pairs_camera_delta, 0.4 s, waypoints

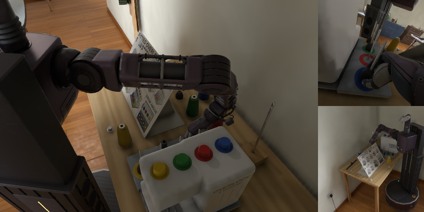R 143 149 848, 1 91 40, -100 4 -8, 31, tips 14 16 105, 20 59 105, 6 60 105, -9 35 47, -18 35 43. Base. Camera 769, -2 -70 -72

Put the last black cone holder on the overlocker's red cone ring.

position x=-1 y=-16 z=-17 grip=+17 thumb thumb_x=-1 thumb_y=-7 thumb_z=+0 index index_x=+0 index_y=+11 index_z=+0 middle middle_x=+0 middle_y=+9 middle_z=+0 ring ring_x=+0 ring_y=+1 ring_z=+4 little little_x=+0 little_y=-2 little_z=+5 | base forward=+0 left=+0 turn_left=+0.0
